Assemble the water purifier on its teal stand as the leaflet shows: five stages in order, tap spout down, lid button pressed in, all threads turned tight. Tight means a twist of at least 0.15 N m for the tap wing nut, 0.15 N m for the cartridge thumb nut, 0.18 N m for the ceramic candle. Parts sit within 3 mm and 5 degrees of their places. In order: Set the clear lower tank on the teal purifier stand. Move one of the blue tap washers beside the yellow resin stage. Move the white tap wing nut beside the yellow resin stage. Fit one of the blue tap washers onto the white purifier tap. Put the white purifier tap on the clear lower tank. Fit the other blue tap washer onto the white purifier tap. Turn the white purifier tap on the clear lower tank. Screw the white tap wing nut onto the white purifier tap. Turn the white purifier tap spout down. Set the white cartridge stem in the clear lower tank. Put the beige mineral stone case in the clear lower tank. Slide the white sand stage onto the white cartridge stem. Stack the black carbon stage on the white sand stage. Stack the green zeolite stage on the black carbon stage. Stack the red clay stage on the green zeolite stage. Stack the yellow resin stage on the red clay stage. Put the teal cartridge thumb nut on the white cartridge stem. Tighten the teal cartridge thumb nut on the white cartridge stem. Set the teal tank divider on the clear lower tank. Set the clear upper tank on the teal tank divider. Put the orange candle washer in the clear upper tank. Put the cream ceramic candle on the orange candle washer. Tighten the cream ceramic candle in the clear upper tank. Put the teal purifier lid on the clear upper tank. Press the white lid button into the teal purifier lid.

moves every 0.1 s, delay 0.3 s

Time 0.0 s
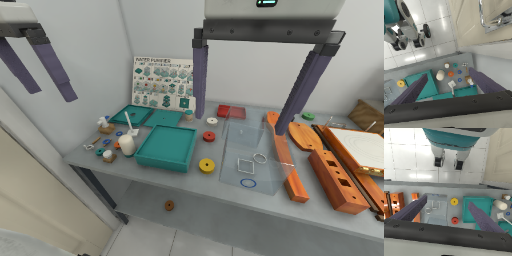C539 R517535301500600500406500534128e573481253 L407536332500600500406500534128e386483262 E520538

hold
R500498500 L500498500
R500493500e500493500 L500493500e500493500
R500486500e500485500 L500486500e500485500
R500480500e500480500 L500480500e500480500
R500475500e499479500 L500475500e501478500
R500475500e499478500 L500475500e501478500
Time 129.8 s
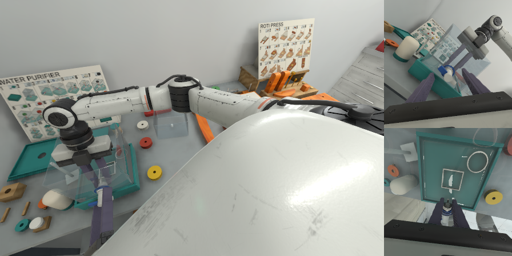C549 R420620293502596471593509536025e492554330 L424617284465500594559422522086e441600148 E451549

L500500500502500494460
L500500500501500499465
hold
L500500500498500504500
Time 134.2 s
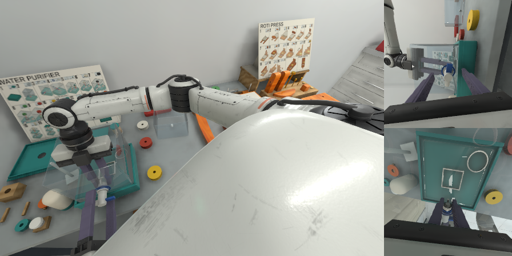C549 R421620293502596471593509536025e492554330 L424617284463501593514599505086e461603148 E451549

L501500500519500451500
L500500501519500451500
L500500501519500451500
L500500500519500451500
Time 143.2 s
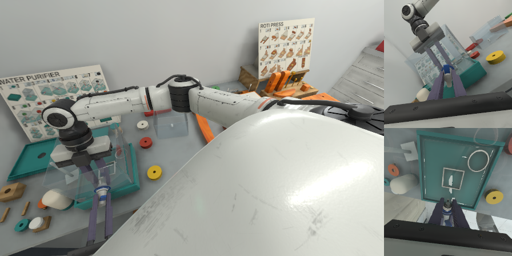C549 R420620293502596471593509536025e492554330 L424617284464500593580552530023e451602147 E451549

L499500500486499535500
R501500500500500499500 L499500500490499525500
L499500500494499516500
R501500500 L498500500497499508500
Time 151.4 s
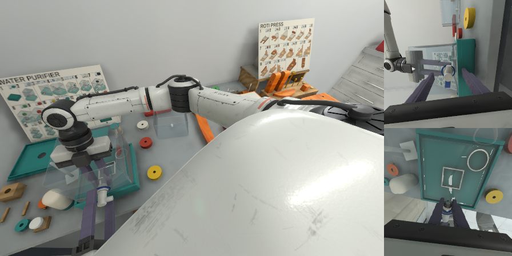C549 R421620292502596471593508536025e492554330 L424617284463501593507600502086e460603148 E451549

L500501500519500451500
L500501500519500451500
L501500500519500451500
L501499500519500451500
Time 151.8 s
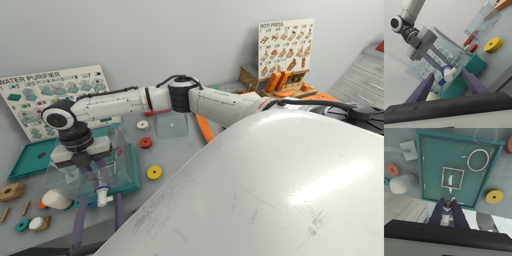C549 R421620292502596471593508536025e492554330 L424617284464501593572564527086e452602147 E451549

L500499501519500452500
L500500501519501451500
L500500500518500451500
L501500500518500452500
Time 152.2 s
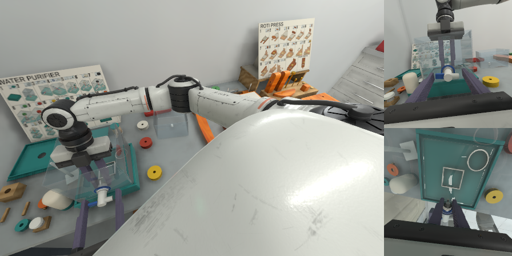C549 R421620292502596471593508536025e492554330 L424617284464501593593500536086e446601147 E451549

L501499500517500456486
L500499500515500462500
L500499500512500470470
L500500500508500479500
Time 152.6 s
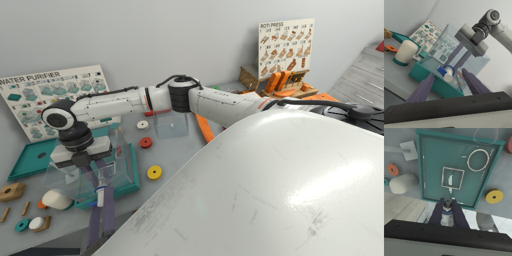C549 R421620292502596471593508536025e492554330 L424617284465500594559422522086e442600148 E451549

L500500500504500488460
L500500500502500495460
L500500500501500499465
hold
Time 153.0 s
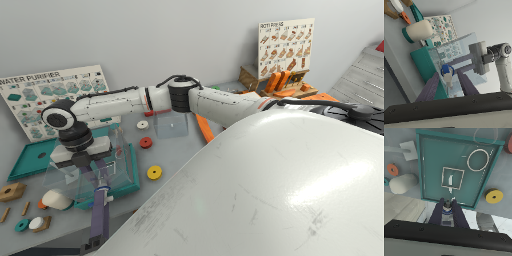C549 R421620292502596471593508536025e492554330 L424617284465499594517402505056e440600148 E451549

L500500500498500504500
L500500500496500510500
L500500500493500518500
L500500500490500528500
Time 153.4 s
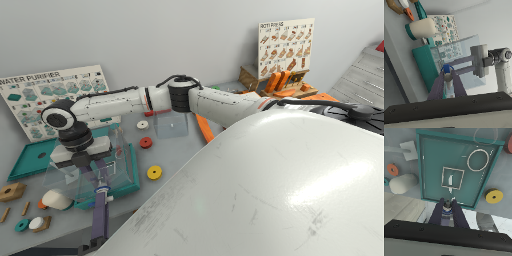C549 R421620292502596472593508536025e492554330 L424617284465499594512401503023e440600148 E451549

R501500500 L500500500486500537500
L500500500483500545500
L500500500482500546500
L500500500484500541500
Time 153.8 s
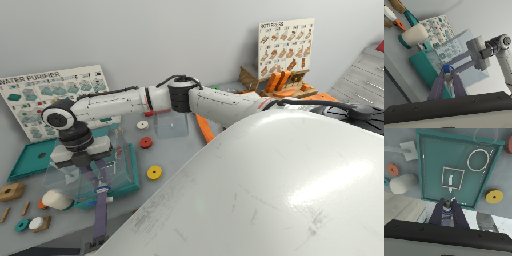C549 R421620292502596471593508536025e492554330 L424617284465499594532406512023e441600148 E451549

L500500500487500535500
L500501500489500529500
L500500500491500523500
L499500500493500518500
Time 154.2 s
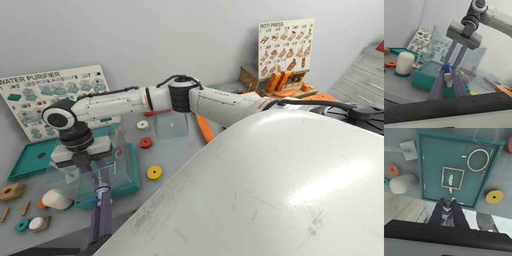C549 R421620292502596471593508536025e492554330 L424617284465500594584456532023e444600147 E451549

L500500500495500512500
L500500500497500506500
hold
L500500500500500501500
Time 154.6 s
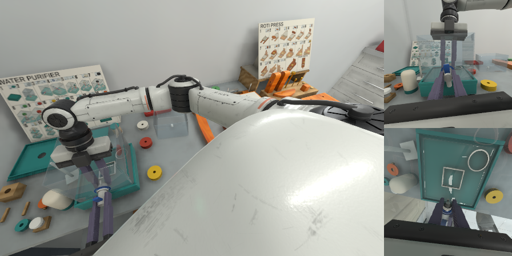C549 R421620292502596471593508536025e492554330 L424617284464500593593491535023e446601147 E451549

hold
hold
R501500500501500497500
R501500500502500494500
R501500500503500492500
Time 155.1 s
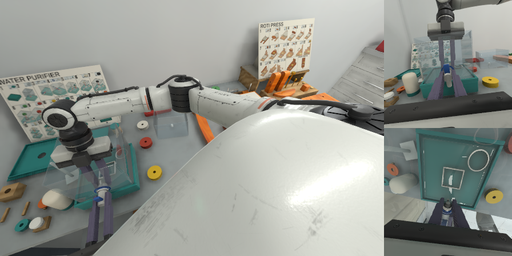C549 R421620292502596471593508536025e492554330 L424617284464501593593499536023e447601147 E451549

R501500500503500492500
R501500500503500492500
R501500500503500493500
R501500500502500495500
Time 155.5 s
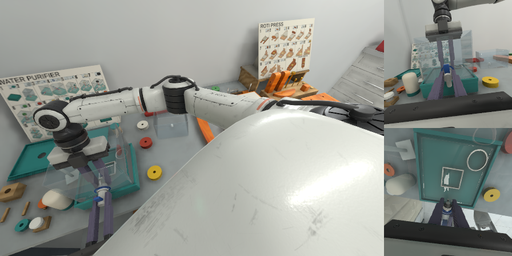C549 R421620292509596474593501536025e488553327 L424617284464501593593499536023e447601147 E451549

hold
hold
R501500500500500500511
hold
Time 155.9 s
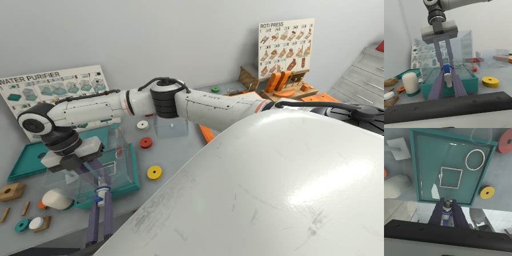C549 R421620293518596477593491536025e483551322 L424617284464501593593499536023e447601147 E451549

hold
R500500500
R499499500
R499493500499500503500
R499487500498500506500
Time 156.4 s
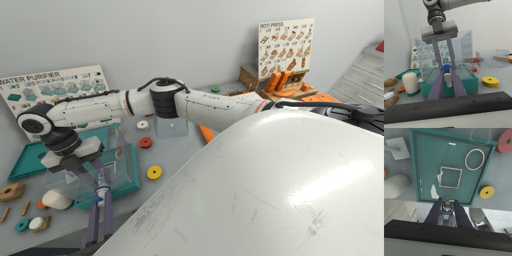C549 R422620292519596477593490536036e483551322 L424617284464501593593499536023e447601147 E451549

R497487499498500506500
R494489497498500504500
R491494497499500502500
R491498497
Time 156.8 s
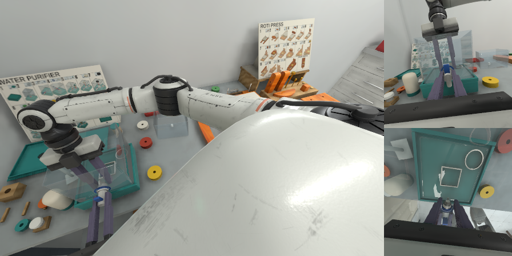C549 R421617292514596476593495536036e485551325 L424617284464501593593499536023e447601147 E451549

R494500497
hold
hold
hold
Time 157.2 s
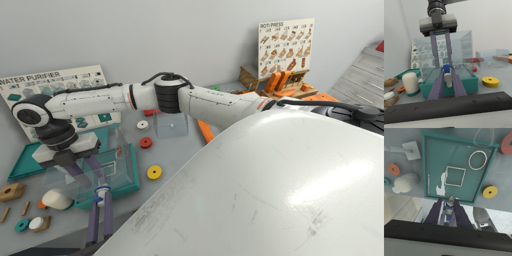C549 R419614291511596475593499536036e484550324 L424617284464501593593499536023e447601147 E451549

hold
R498501500
R497500499
R497500499
R497500498
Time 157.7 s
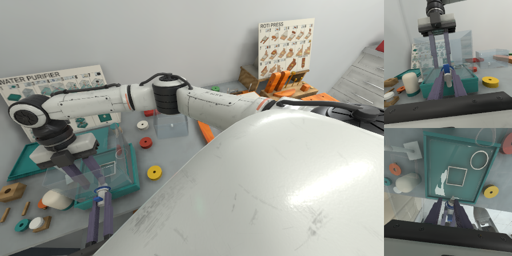C549 R417614291511596475593499536036e484549324 L424617284464501593593499536023e447601147 E451549

R497500499 L500500500
hold
hold
R497500499
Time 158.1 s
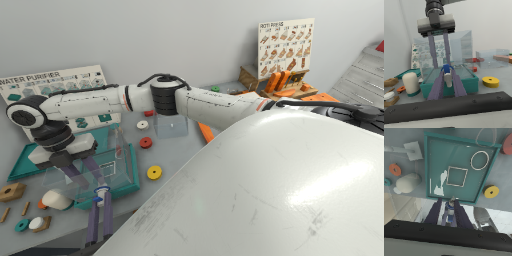C549 R417614291511596475593499536037e483549323 L424617284464501593593499536023e447601147 E451549

hold
hold
R497500499
hold
hold
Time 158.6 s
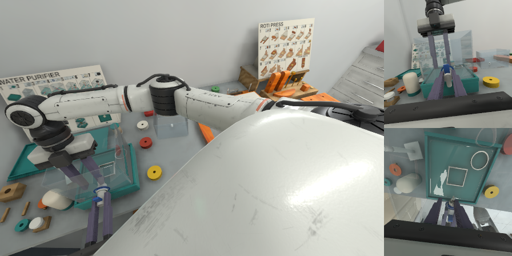C549 R416614291512596475593498536037e482549322 L424617284464501593593499536023e447601147 E451549

R497500499499500502503 L502500501500501500523
hold
hold
R498500499
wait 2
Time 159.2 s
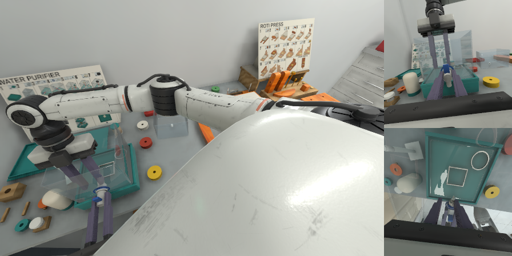C549 R416614291511596474593499536037e483549322 L424617284464501593593499536024e447601147 E451549

R498496501500500500500e499495500 L501500494
R499488504500500499500e497490500 L504499485
R500476505e498485502 L503497475500498498500
R500462505 L499495469499495495500
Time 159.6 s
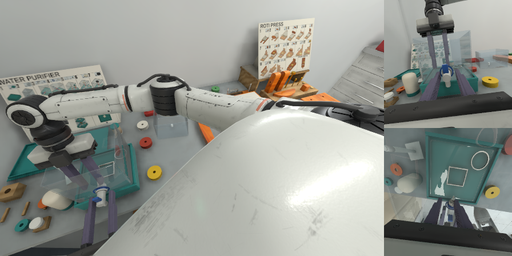C549 R416614291511596474593499536037e483549322 L424617284465501593593499535046e447601147 E451549

R500455504 L486491470498491491500
R499453502 L470485474498487486500
R499453502500500499500 L459482477498483481500
R500451503 L455484477498480477500e487495497
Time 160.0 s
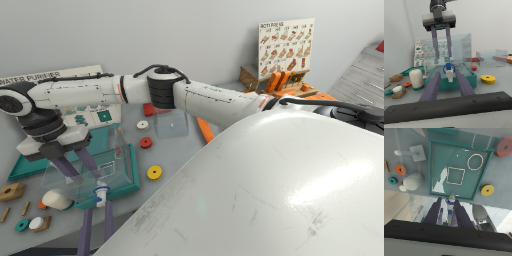C549 R416604292511596474593499536040e482543323 L425616274461503592592496539046e447596139 E451549

R504452507500502499500 L454488477498479473500e477498504
R514462517500508500500e516474516 L457493480500478471500e480504512
R525474527500513500500e531480530 L461498483501478471500e484510520
R533485534500517500500e541492536 L464500485502478471500
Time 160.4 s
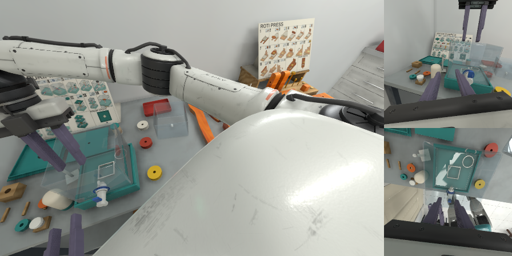C549 R416583294512596474593498536040e480533322 L409609263444519580576474559046e448592133 E451549

R535492537500518499500 L465502486502478471500
R536494537499518499500 L467502487503478470500
R536495537499518499500 L468502487503477470500
R536494538500519500500 L469501490503477471500
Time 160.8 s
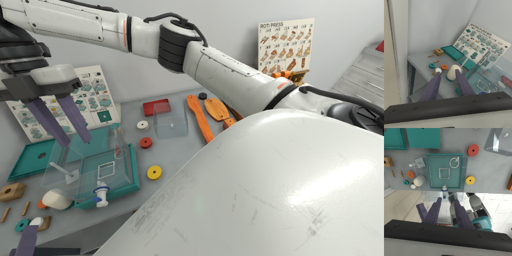C549 R425570304507596473598499519040e492525333 L391607255435545561536448577046e440595141 E451549

R536494538500519500500e548500518 L471501493503478471500
R536494537500518499500e545497513 L472499498503478471500
R536494537500518499500 L474497506502477472500
R536494538499518499500 L476495516502477472500
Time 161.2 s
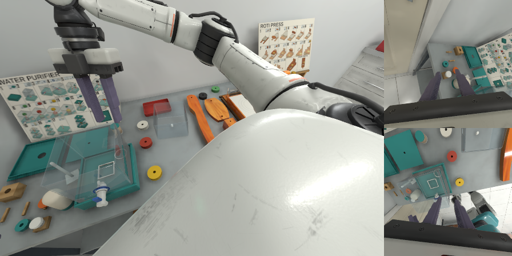C549 R441567321498596472600499490040e513527345 L377608249443570543483439577046e431601159 E451549

R534495536499517499500 L479492527502477474497
R530496531500515499500 L485490539502479478500
R523497524501511499500 L490489548501482482500
R512498512500506500500 L494489552501485486500
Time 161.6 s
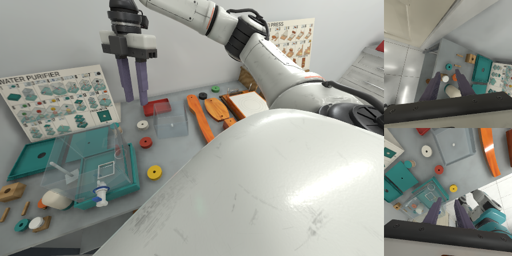C549 R457564337491596473593499463040e533526350 L365606252467589532435454560046e418597185 E451549

R503499503 L495489553501486489497
L495489554501486490500
L495489553501487490500
L495490549501489491500
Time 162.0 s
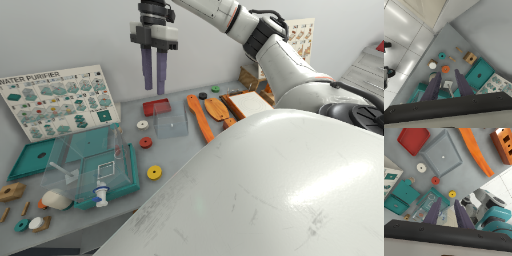C549 R466563348486596475585498448040e543527350 L361602272488596527410478538043e409584210 E451549

L495492543501489493500
L496500532501492495500
L497509519501495498500
L497510509501497500500
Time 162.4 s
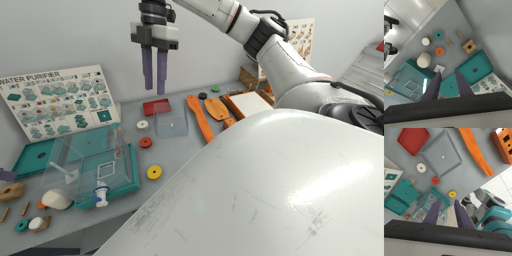C549 R466563348487596475585498448040e543527350 L360597294500597526402494521042e407564228 E451549

hold
hold
L498501500
hold
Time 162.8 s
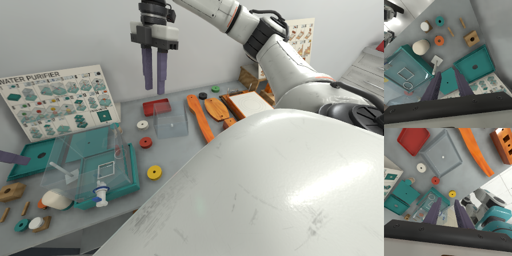C549 R466563348487596475585498448040e543527350 L359598304504597526401501512042e407553234 E451549

hold
L507499501500504500500
L517496503500509500500
L527494505500514500500
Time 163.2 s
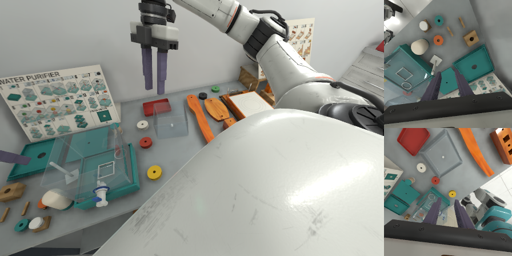C549 R466563348487596475585498448040e543527350 L359598304503596526401500512042e407553234 E451549

L534494506499518500500
L528500505499515500500
L517509503499509500500
L508509501
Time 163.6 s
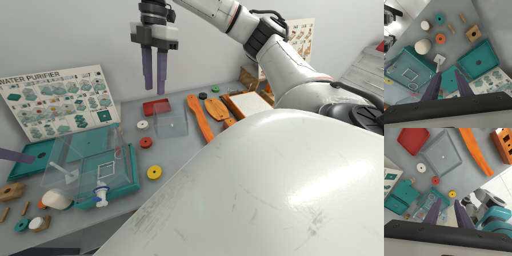C549 R466563348487596475585498448040e543527351 L365597305506596526403500524042e409556235 E451549

L502504501
hold
hold
hold
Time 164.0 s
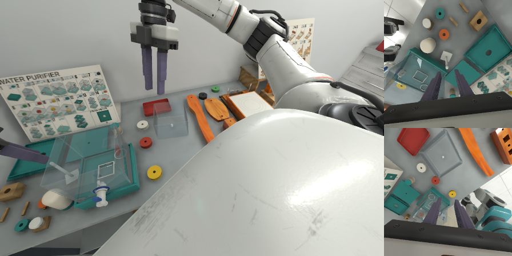C549 R466563348487596475585498448040e543527350 L374599307509597524408499539042e412559236 E451549

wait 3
L499500499
hold
L500500500
hold
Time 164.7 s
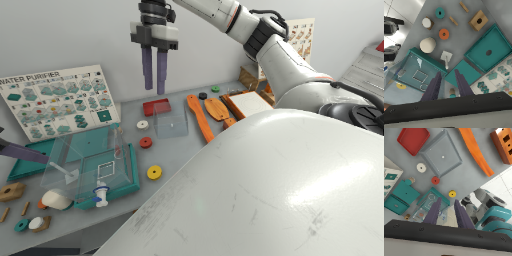C549 R466563348487596475585498448040e543527350 L374599307509597524408500538042e412559236 E451549

L501503500
L502511500501500499500
L502520500
L501528500
L501530501
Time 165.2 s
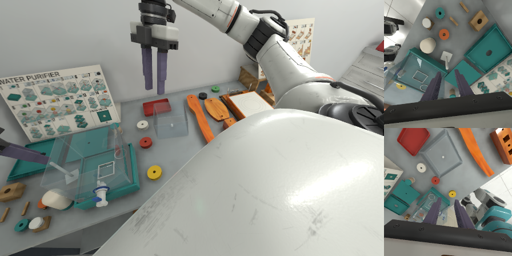C549 R466563348487596475585498448040e543527351 L374600307510597524408500538042e412559236 E451549

L500524500
L500515500
hold
hold
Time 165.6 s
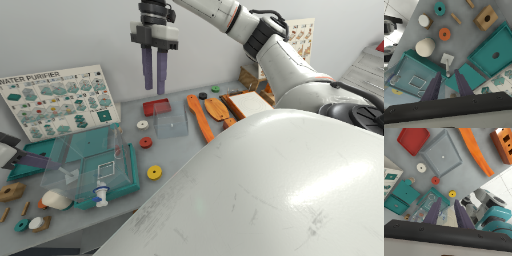C549 R466563348487596475585498448040e543527350 L375612307511596524408500538042e413565234 E451549

L500499501500500500460
L500500500500500500460
L500500500500500500460
hold
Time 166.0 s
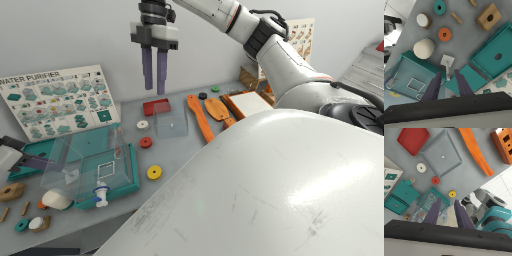C549 R466563348487596475585498448040e543527350 L374614307510596524408500538042e414566234 E451549

L500500500500500500466
hold
hold
hold
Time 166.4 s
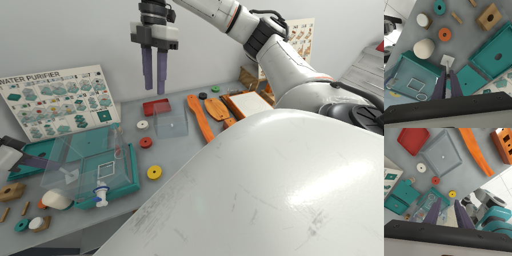C549 R466563348487596475585498448040e543527351 L374614307510596524408500538009e414566234 E451549

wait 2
R503499507 L500490500
R507498515 L499480501
R511496523e503495500 L492471503502496502500
R513496527e503494500 L484469505505492505500
R512497524 L470474508510487509500
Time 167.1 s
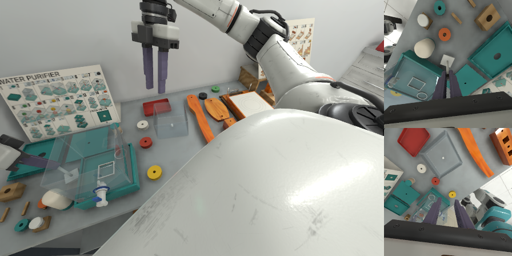C549 R467562350487596475585498448040e543527351 L374611307510596525408500538009e414566234 E451549

R509498518 L459481511514482511500
R504498510 L450482513516477514500e503515494
L446479515518475516500e506515496
R500500500 L448475517520476516500
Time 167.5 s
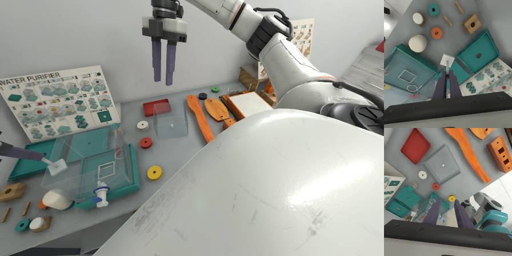C549 R472562360487596475585498448040e545526350 L365600310496594535404488523009e412565233 E451549

L453469517522478515500
L465460520525483514500
L476451523527488513500
L486445524528493512500
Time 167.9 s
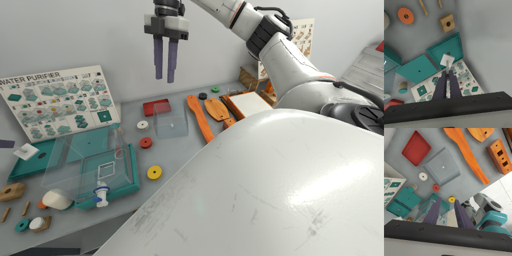C549 R473561361487596475585498448040e545526350 L345592316466580550406468487009e414570231 E451549

L494442525528497511500
L502444524527500510500
L509444523526502509500
L521448522523507508500
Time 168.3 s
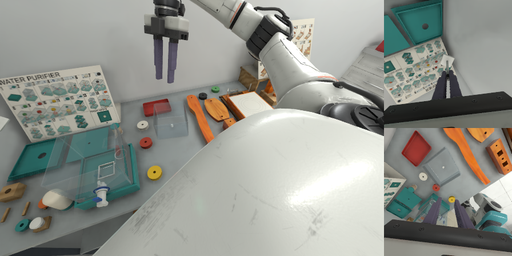C549 R473561361487596475585498448040e545526350 L333569326441543568419464453009e417574231 E451549

L531453520520511506500
L538458518518514505500
L542461518516516504500
L544463517515517504500
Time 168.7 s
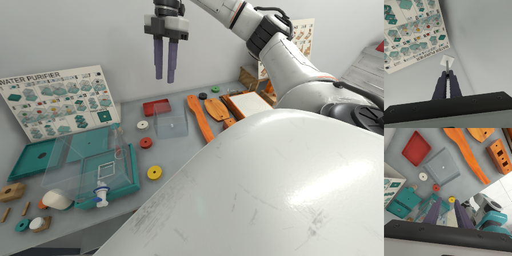C549 R473561361487596475585498448040e545526350 L339545336443508582420473447009e421576232 E451549

L546463517515517504500
L549467514513519504500e483495489
L552473511509520504500e479492488
L555481508505521503500e480491487
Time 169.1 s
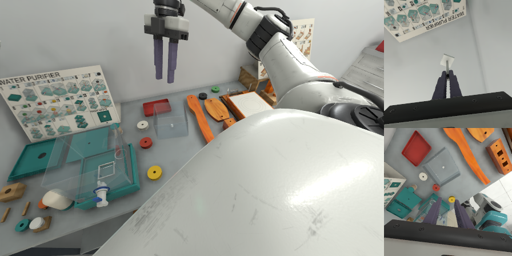C549 R473561361487596475585498448040e545526350 L355530343461486591412479458009e419578229 E451549

L559489505501523503500e487493492
L562494502499524504500e494495498
L562497500498524504500
L562498499497524504500
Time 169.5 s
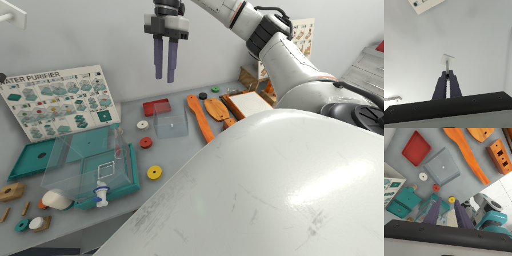C549 R473561361487596475585498448040e545526350 L380517349492471595403479486009e412575225 E451549

L562500498495524504500
L561508494491524506500
L557518489486523508500
L550528483480522510500
